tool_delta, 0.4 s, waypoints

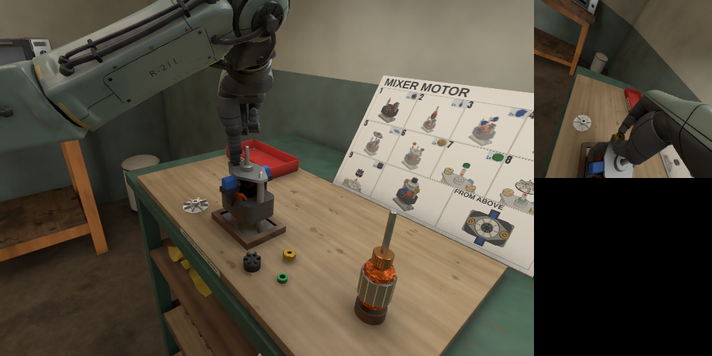R -55 193 509, 0 100 0, -13 0 99, 5, tips 20 39 148, 21 73 149, 8 54 76, -13 51 68. Camera 350, 1 43 90, 100 -2 0

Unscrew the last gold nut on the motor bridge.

R500500499500500505501t500499500i500501500m500500500r500499500
